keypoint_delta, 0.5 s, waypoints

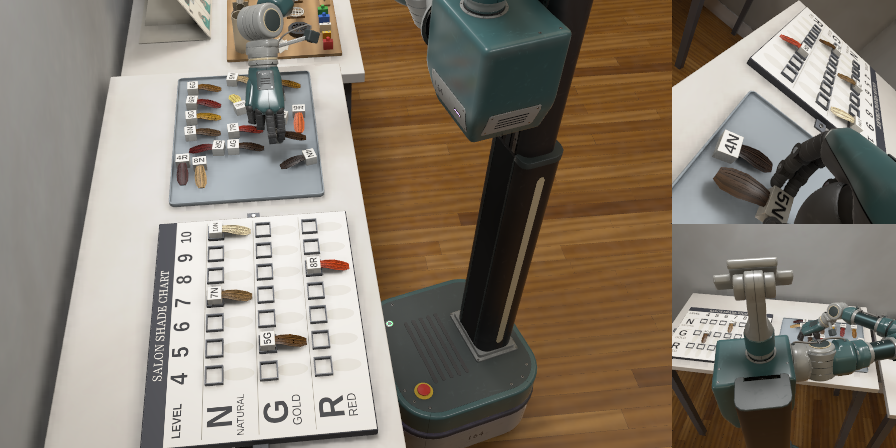R -129 1015 1223, 0 100 0, 10 0 -100, 23, tips 15 28 124, 23 66 125, 6 66 125, -9 41 62, -21 40 56. Base. Camera 1070, 0 73 69, 100 0 0

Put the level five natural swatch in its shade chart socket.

R483474393503501485499500515t501513497i499494498m500494498r499500496l500500497 B500500500
